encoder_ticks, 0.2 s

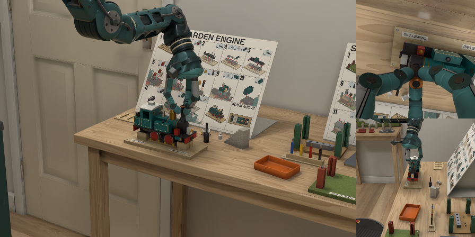R joints -5 29 62 -39 -99 -82, 524 -27 923, -1 1 -100, 12 99 1, 8, tips 0 -12 152, 11 6 152, -11 6 152. Torso joints 836. Base. Camera -600 -1058 1433, 69 64 -33, 69 -73 2
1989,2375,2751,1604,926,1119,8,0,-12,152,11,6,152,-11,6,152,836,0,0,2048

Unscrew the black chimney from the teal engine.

1988,2299,2877,1610,1076,868,0,0,-1,146,-2,-2,144,1,-1,144,836,0,0,2048
